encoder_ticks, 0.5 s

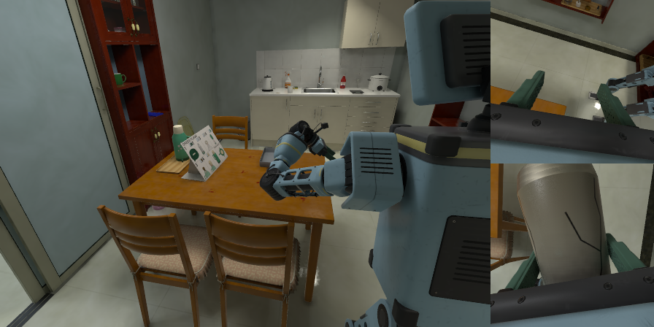R joints 114 55 -97 123 -101 74 55, 456 -213 1100, 40 11 -91, 26 -97 -1, 89. L joints 53 48 -22 97 -75 89 -54, 470 246 1092, 5 -79 -61, -100 -5 -2, 80. Torso joints 504. Base. Camera -598 440 1564, 88 19 -44, 19 -98 -3
3344,2674,946,3446,895,2895,2677,89,2646,2595,1796,3147,1193,3057,1431,80,504,0,0,2048

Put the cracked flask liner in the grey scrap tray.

3344,2674,946,3445,895,2895,2677,76,2647,2594,1795,3145,1192,3057,1431,80,504,123,-75,2162
